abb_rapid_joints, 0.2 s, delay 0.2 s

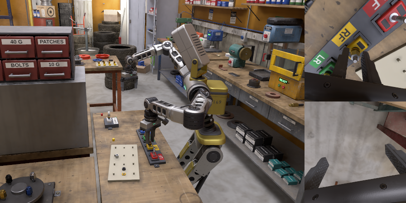R joints -41 136 26 87 -53 70 -114, 478 -355 132, 0 0 -100, 75 66 0, 110. L joints 118 76 -120 134 -87 83 -166, 310 281 61, 0 0 -100, 67 75 0, 24. Torso joints 396. Base. Camera 307 1503 757, 0 -93 -36, -100 -1 4
T_ROB_R: MoveAbsJ [-41.2,136.4,26.0,86.6,-53.1,70.5,-114.4], vmax, fine, tool0;
T_ROB_R: g_MoveTo 110.0;
T_ROB_L: MoveAbsJ [117.9,76.3,-120.2,133.9,-87.4,83.2,-166.1], vmax, fine, tool0;
T_ROB_L: g_MoveTo 24.2;
Set_torso [395.9];
Set_base [0.0,0.0,0.0];

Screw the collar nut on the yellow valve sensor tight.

T_ROB_L: MoveAbsJ [116.3,76.5,-118.5,133.9,-87.7,83.6,-137.7], vmax, fine, tool0;
